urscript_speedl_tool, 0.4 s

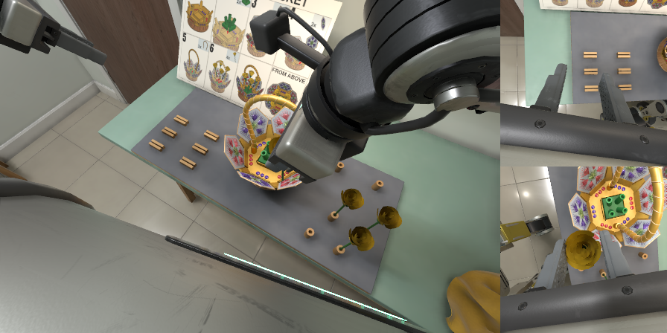R 45 257 174, -24 93 27, 47 -13 87, 39. L -286 246 380, 40 82 41, 72 0 -69, 40. Base. Head 19 60. Camera 503, 0 87 50, 100 0 0

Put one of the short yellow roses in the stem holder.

speedl(in_tool([0.161, 0.075, 0.089, -0.45, -0.18, 0.46]), a=5) # right
rq_move(188) # right
speedl(in_tool([0.000, 0.000, 0.000, 0.00, 0.00, 0.00]), a=5) # left
rq_move(162) # left
set_base([0.000, 0.000, 0.000])
set_head([0.00, 0.00])
